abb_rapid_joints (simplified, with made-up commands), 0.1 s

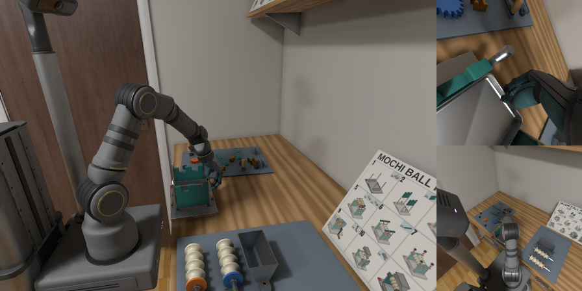R joints -38 25 12 107 -30 44 57, 357 286 871, -33 -20 -92, 92 14 -36, 0, tips 15 37 103, 22 50 107, 5 48 106. Torso joints 522. Base. Camera 300 -601 1391, 10 93 -37, 99 -13 -5
MoveAbsJ [-38.3,25.3,11.5,106.9,-30.2,43.9,57.1], v10, fine, tool0;
g_MoveTo 0.0;
Set_thumb [15.4,37.0,103.2];
Set_index [21.8,49.7,106.6];
Set_middle [5.1,47.6,106.4];
Set_torso [522.1];
Set_base [0.0,0.0,0.0];

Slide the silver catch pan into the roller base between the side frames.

MoveAbsJ [-36.0,26.8,13.1,104.3,-26.7,46.4,52.4], v150, fine, tool0;
Set_thumb [18.2,58.5,91.6];
Set_index [19.1,39.5,103.1];
Set_middle [4.6,39.9,102.9];
